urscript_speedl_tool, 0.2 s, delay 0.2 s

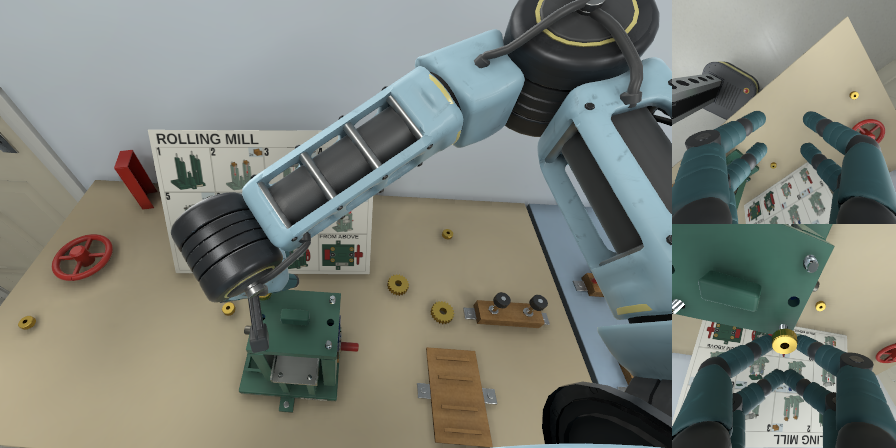R -108 423 239, -10 91 39, -97 0 -23, 17, tips 19 -16 130, 19 17 130, -19 6 126, -19 -6 126. L -460 355 84, 0 100 0, -72 0 70, 35, tips 18 26 131, 19 -25 131, -19 -26 131, -19 26 131. Base. Camera 1485, 0 78 62, 100 0 0

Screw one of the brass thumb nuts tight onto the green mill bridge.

speedl(in_tool([-0.002, 0.000, 0.002, 0.00, 0.00, 0.00]), a=5) # right
rq_move(250) # right
set_thumb([0.000, 0.000, 0.000]) # right
set_index([0.000, 0.000, 0.000]) # right
set_middle([0.000, 0.000, 0.000]) # right
set_ring([0.000, 0.000, 0.000]) # right
speedl(in_tool([-0.001, 0.002, 0.001, 0.00, 0.00, 0.00]), a=5) # left
rq_move(174) # left
set_thumb([0.000, 0.000, 0.000]) # left
set_index([0.000, 0.000, 0.000]) # left
set_middle([0.000, 0.000, 0.000]) # left
set_ring([0.000, 0.000, 0.000]) # left
set_base([0.000, 0.000, 0.00])
